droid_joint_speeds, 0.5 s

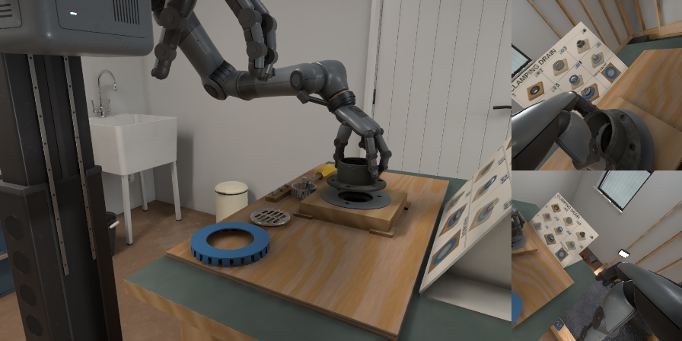R joints 74 97 -75 127 -108 51 -132, 482 -202 324, 1 0 -100, 99 16 1, 96, tips 17 -13 122, 29 106 123, 6 107 125, -18 107 121. L joints 8 39 -22 104 35 -58 7, 573 247 115, 1 0 -100, -92 38 -1, 79, tips 16 2 124, 28 -97 126, 6 -90 125, -14 -43 56. Torso joints 858. Base. Camera 690 -535 319, -41 87 -27, 91 42 0

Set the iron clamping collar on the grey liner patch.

[0.00, 0.00, 0.00, 0.00, 0.00, 0.00, 0.00, 0.00, 0.000, 0.000, 0.000, 0.000, 0.000, 0.000, 0.000, 0.000, 0.000, 0.000, 0.000, 0.000, 0.01, -0.04, -0.05, -0.09, -0.01, 0.07, -0.05, 0.33, 0.000, 0.000, 0.000, 0.000, 0.000, 0.000, 0.000, 0.000, 0.000, 0.000, 0.000, 0.000, 0.000, 0.000, 0.000, 0.000]
